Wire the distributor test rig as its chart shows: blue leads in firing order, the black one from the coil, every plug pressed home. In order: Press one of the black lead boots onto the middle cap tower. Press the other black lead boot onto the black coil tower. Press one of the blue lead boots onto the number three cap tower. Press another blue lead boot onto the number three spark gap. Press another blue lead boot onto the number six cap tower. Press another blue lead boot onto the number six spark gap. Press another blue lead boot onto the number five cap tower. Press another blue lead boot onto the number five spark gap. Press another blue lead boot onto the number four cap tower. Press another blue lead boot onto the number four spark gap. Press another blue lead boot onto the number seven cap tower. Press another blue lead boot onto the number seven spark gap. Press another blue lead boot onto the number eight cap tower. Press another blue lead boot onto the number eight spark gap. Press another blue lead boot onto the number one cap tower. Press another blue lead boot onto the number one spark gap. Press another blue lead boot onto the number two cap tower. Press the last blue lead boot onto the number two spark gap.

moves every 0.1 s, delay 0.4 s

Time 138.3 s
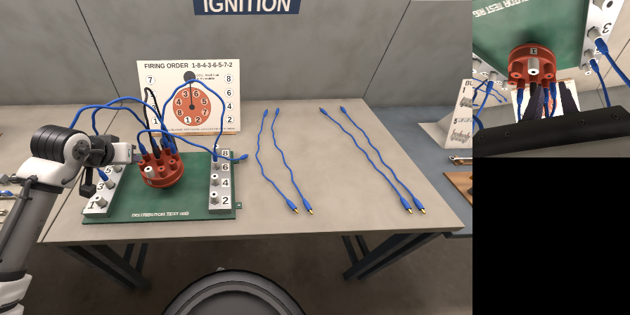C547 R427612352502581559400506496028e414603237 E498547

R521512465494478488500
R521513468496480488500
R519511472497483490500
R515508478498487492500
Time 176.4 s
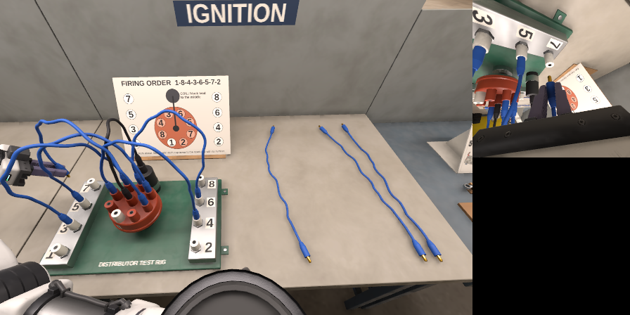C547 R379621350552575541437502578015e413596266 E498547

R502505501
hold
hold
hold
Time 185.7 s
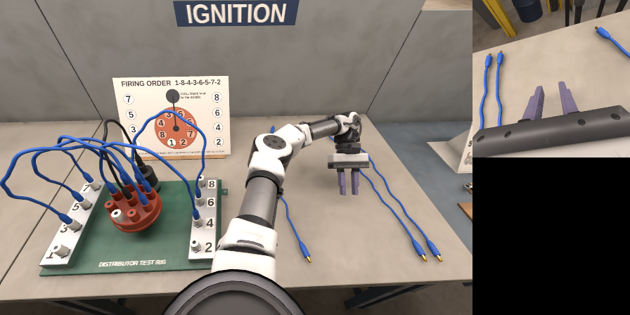C547 R593646343502564423400501498028e521591334 E498547

B472461500
B472460500
B472461500
B474463500
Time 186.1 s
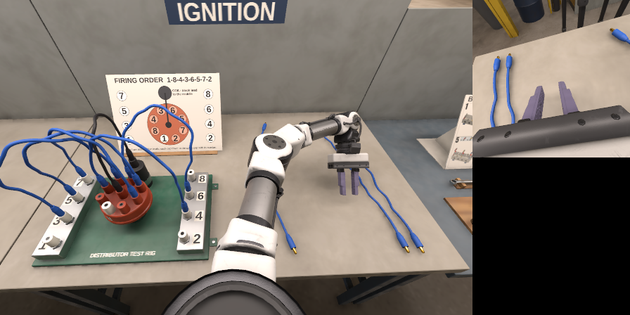C547 R593646344502564423400501498028e521591334 E498547

B477467500
B481473500
B486479501
B491487501
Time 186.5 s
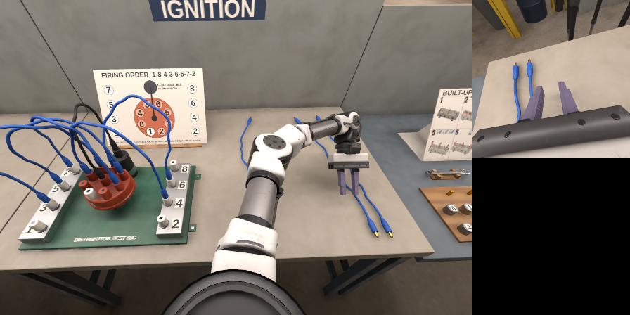C547 R593646344502564424400501498028e521591335 E498547

hold
hold
hold
R499504493 B500499500
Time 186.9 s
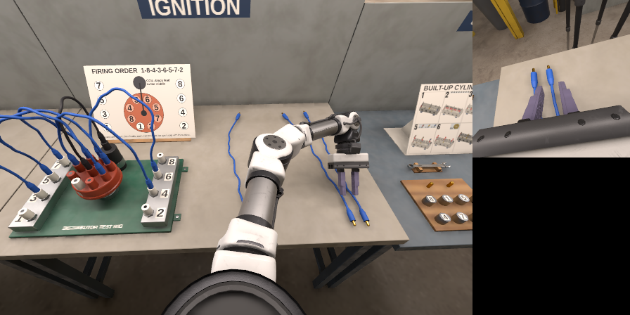C547 R592646344502565424400501498028e521591335 E498547

R499507485
R498511479
R497513477
R497515478
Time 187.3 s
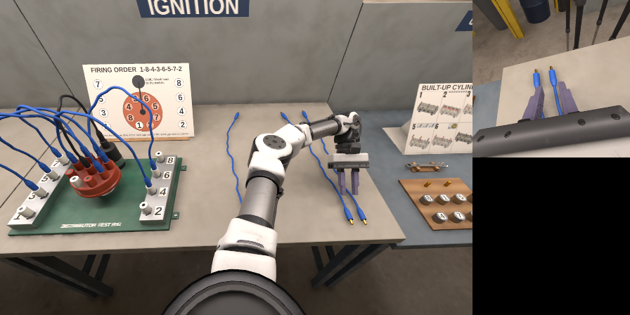C547 R593646344502564424400501498028e521591334 E498547

R499514483
R500513490e495504499
R500512495e499503499
R500509498
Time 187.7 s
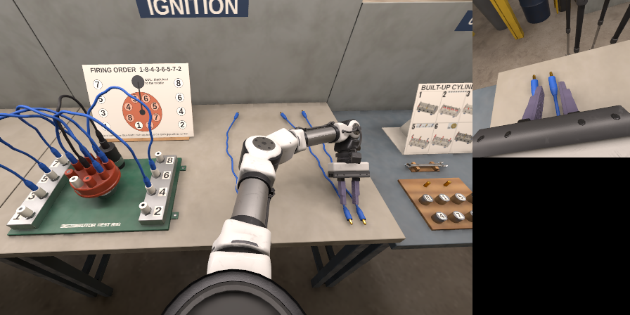C547 R592650336502564424400501498028e514593335 E498547

R500505499
R500502500
hold
R500500500500500500472
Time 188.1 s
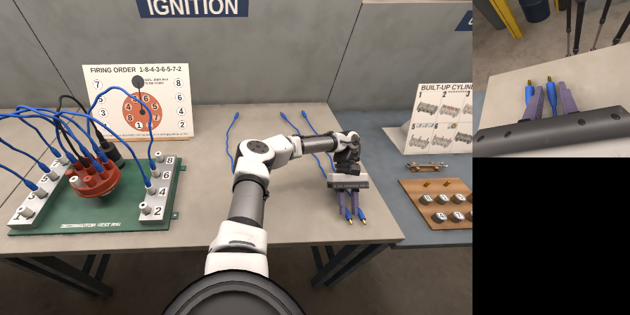C547 R591656331502564424400501498028e512596335 E498547

hold
hold
hold
hold
hold
